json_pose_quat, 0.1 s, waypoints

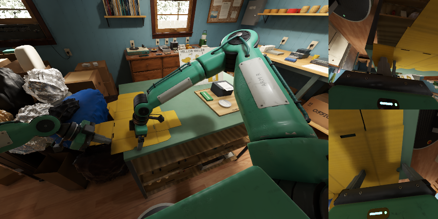R 480 -12 16, 2 25 -97, -100 3 -1, 110. L 479 116 56, -6 -68 -73, 100 -8 0, 0. Base. Head -20 41. Camera 132 -29 489, 71 -26 -66, -34 -94 0
{"right": {"position": [0.480, -0.012, 0.016], "rotation": [0.095, -0.691, 0.711, 0.084], "gripper": 0.110}, "left": {"position": [0.479, 0.116, 0.056], "rotation": [0.248, 0.684, 0.630, -0.271], "gripper": 0.000}, "base": [0.000, 0.000, 0.000], "head": [-0.350, 0.719]}

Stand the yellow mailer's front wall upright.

{"right": {"position": [0.478, -0.011, 0.008], "rotation": [0.084, -0.686, 0.716, 0.098]}, "left": {"position": [0.478, 0.146, 0.050], "rotation": [0.245, 0.687, 0.629, -0.268]}, "base": [0.000, 0.000, 0.001], "head": [-0.348, 0.719]}
